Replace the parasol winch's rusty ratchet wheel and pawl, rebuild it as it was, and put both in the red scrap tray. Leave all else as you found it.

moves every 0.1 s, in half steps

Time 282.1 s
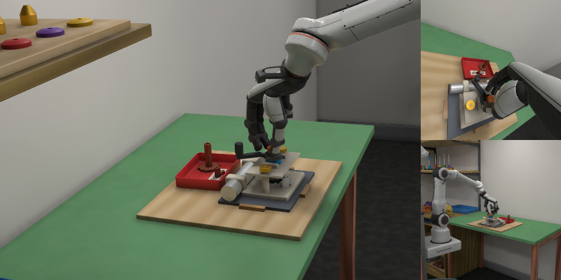C520 R532632602500600500451500587032t524541676i534594678m509594678r486558594l469555585e642537534

R551498534t498499500
R528500546t498498500
R497500539
R484500512
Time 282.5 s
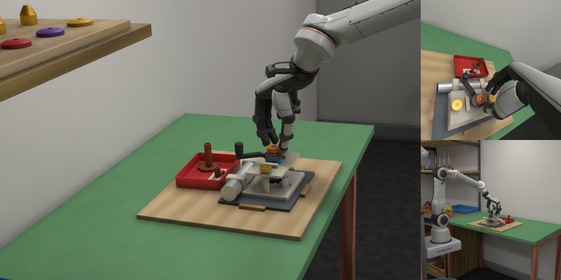C520 R537632610500600500451500587034t521539677i534594678m509594678r486558594l469555585e643537534

R486498485
R479498473
R471498473
R466498480t505504500
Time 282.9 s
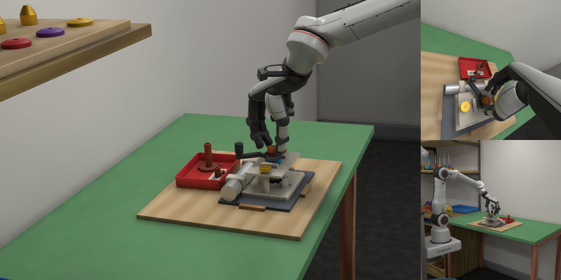C520 R533632606500600500451500587038t517534677i534594678m509594678r486558594l469555585e641538534

R472498488t506507500
R496498484t504507499
R519498477t503507499
R522498483t500502499
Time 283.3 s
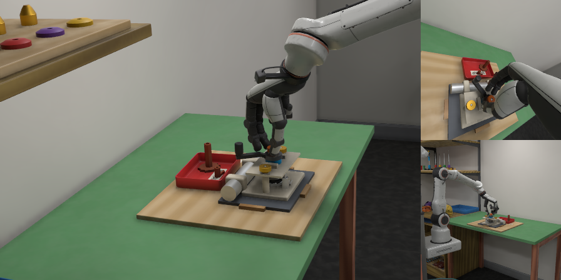C520 R531632602500600500451500587031t523541676i534594678m509594678r486558594l469555585e641537534

Rt498499500
R502500501t498498500
hold
R506498502t499499500
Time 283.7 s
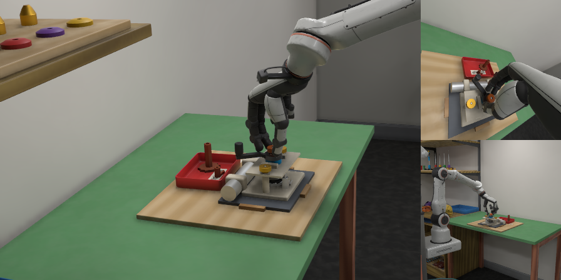C520 R533632601500600500451500587033t522540676i534594678m509594678r486558594l469555585e642537533

R525498520
R543498540
R526498547
R498500537
